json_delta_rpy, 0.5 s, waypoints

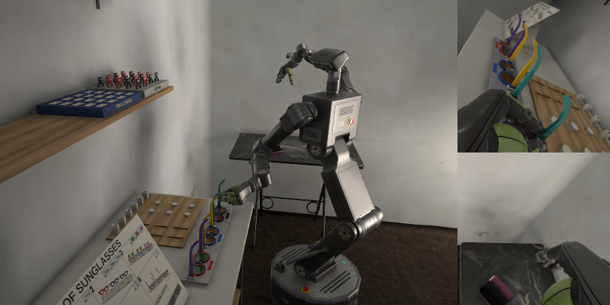R 481 -180 452, 0 0 -100, 100 0 0, 96, tips 15 -12 123, 21 106 124, 4 106 125, -13 107 122, -28 104 102. L 115 634 69, 68 66 -31, 71 -71 4, 0, tips 17 -40 125, 25 -53 126, 8 -54 125, -10 -43 56, -22 -42 51. Base. Camera -957 1519 782, 71 -62 -34, -65 -76 1

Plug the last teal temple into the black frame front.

{"right": {"position": {"x": 0.1, "y": 1.5, "z": 0.4}}, "left": {"position": {"x": 0.1, "y": 0.3, "z": -0.4}, "rotation": {"roll": -0.8, "pitch": -0.2, "yaw": 0.0}, "grip": 0.12, "thumb": {"thumb_x": -0.3, "thumb_y": 7.3, "thumb_z": -0.6}, "index": {"index_x": 0.0, "index_y": -9.3, "index_z": -0.3}, "middle": {"middle_x": 0.2, "middle_y": -7.9, "middle_z": -0.6}, "ring": {"ring_x": -0.1, "ring_y": 0.9, "ring_z": 2.0}, "little": {"little_x": 0.2, "little_y": 1.0, "little_z": 2.0}}}
